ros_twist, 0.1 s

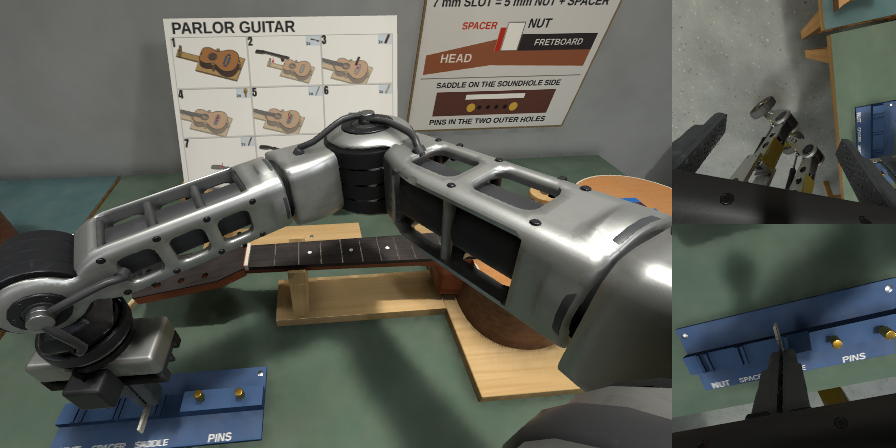R 363 71 876, 0 0 -100, -43 -90 0, 2. L 269 328 1033, 0 -1 -100, 65 -76 0, 110. Base. Head -30 41. Camera 113 -42 1280, 65 -38 -66, -50 -87 0

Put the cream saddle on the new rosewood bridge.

right_twist: {linear: {x: -0.002, y: 0.000, z: 0.181}, angular: {x: 0.00, y: 0.00, z: 0.00}}
right_gripper: {position: 0.000}
left_twist: {linear: {x: 0.000, y: 0.000, z: 0.000}, angular: {x: 0.00, y: 0.00, z: 0.00}}
left_gripper: {position: 0.110}
cmd_vel: {linear: {x: 0.000, y: 0.000}, angular: {z: 0.00}}
head: {pan: 0.00, tilt: 0.00}
